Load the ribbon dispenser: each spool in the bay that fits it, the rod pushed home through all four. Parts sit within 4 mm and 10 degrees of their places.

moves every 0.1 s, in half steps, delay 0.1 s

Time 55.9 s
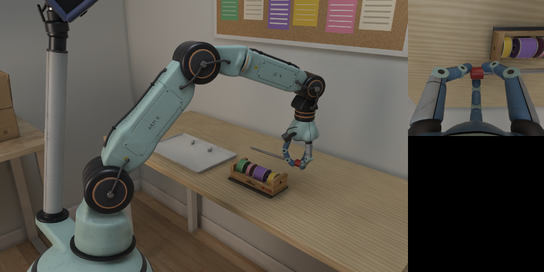C522 R578627495499600502476498597020t500483645i517511645m485509646e500543468

R573530405
R570536408
R561540419500500500500
R548540435
R530534459
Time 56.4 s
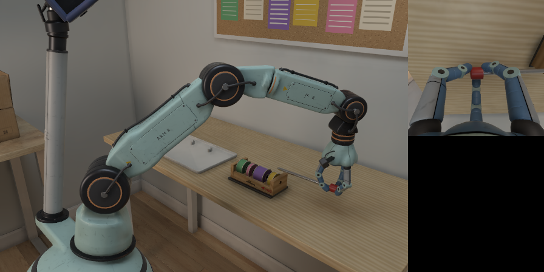C522 R596636471498600502476497597020t500483645i517511645m485509646e514556459

R518524477
R508512490
hold
hold
hold
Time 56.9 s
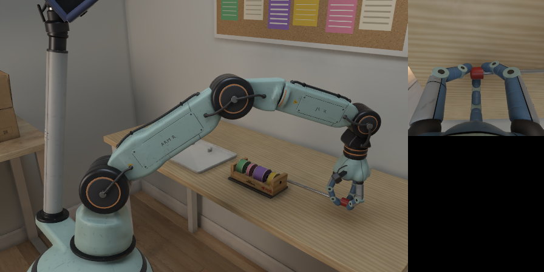C522 R600641466498600502476498597020t500483645i517511645m485509646e516559458

hold
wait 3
R498504501
R500512503
R498520504501502502500
R495524506
